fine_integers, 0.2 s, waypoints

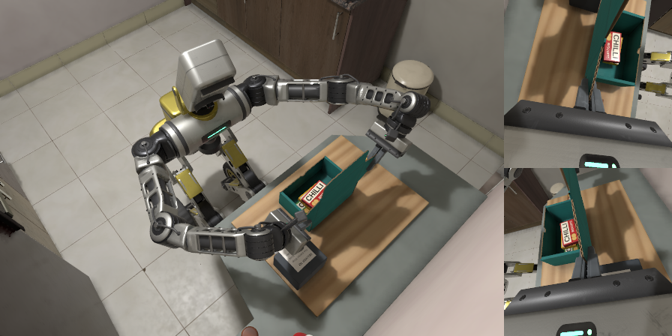R 546 -9 136, -4 79 -61, 100 4 0, 2. L 535 253 147, 2 -56 -83, -100 -4 0, 2. Base. Camera 779 -350 1025, -44 32 -84, 62 78 -3
54647,-940,13564,-16321,-17039,-8002,192,53479,25326,14655,19273,-18462,5870,210,0,0,0

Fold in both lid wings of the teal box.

54616,-964,13571,-16491,-16918,-8085,12,53444,25227,14655,19453,-18311,5925,43,3,0,0
